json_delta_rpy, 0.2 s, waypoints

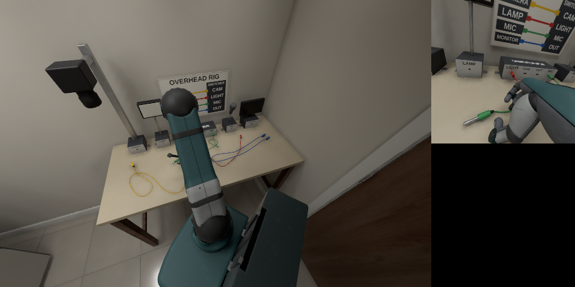R 465 -263 896, 46 17 -87, 34 -94 0, 24, tips 16 20 107, 16 74 108, 6 44 74. Base. Head -59 47. Camera -19 104 1629, 36 -59 -73, -86 -52 0

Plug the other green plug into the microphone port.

{"arm": {"position": {"x": 7.9, "y": 2.4, "z": -4.0}, "rotation": {"roll": -3.8, "pitch": 7.4, "yaw": 8.8}, "grip": 0.14, "thumb": {"thumb_x": 1.2, "thumb_y": 8.5, "thumb_z": -2.1}, "index": {"index_x": 1.3, "index_y": -8.0, "index_z": -2.2}, "middle": {"middle_x": 0.0, "middle_y": 0.0, "middle_z": -1.0}}}
